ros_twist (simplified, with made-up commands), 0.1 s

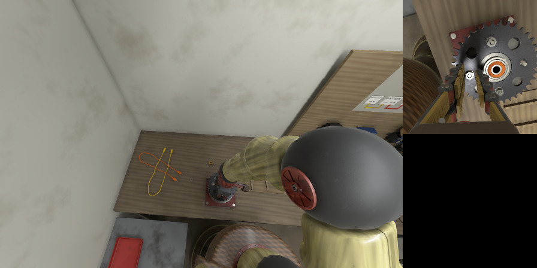R 284 194 138, -1 -1 -100, 100 7 -1, 19. Base. Camera 42 219 976, 53 20 -82, 35 -94 0

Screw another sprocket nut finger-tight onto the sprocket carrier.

twist: {linear: {x: 0.001, y: -0.004, z: -0.001}, angular: {x: 0.01, y: 0.00, z: 2.24}}
gripper: {position: 0.019}
cmd_vel: {linear: {x: 0.000, y: 0.000}, angular: {z: 0.00}}
